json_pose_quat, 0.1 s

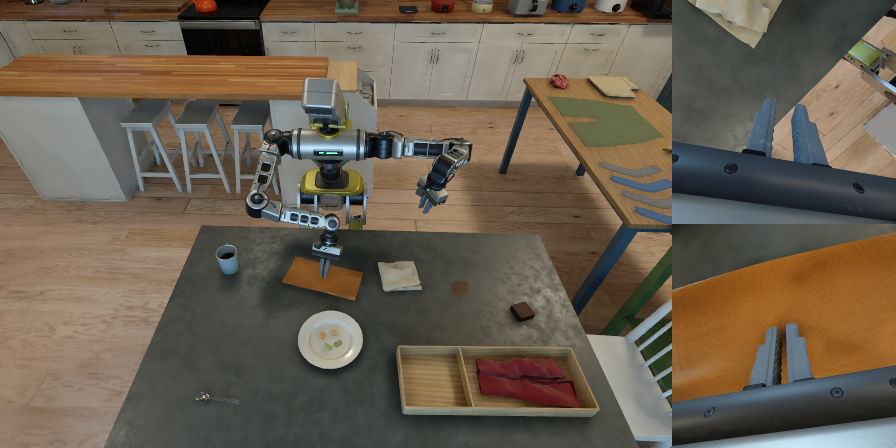R 454 -3 18, 53 -13 -84, -24 -97 0, 7. L 326 367 263, -13 -15 -98, -84 -50 19, 18. Base. Camera 1451 108 1210, -73 -4 -68, -5 100 -1
{"right": {"position": [0.454, -0.003, 0.018], "rotation": [0.036, 0.952, -0.113, 0.282], "gripper": 0.007}, "left": {"position": [0.326, 0.367, 0.263], "rotation": [0.100, 0.867, -0.488, -0.020], "gripper": 0.018}, "base": [0.000, 0.000, 0.000]}

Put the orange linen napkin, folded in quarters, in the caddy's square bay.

{"right": {"position": [0.454, -0.003, 0.019], "gripper": 0.004}}
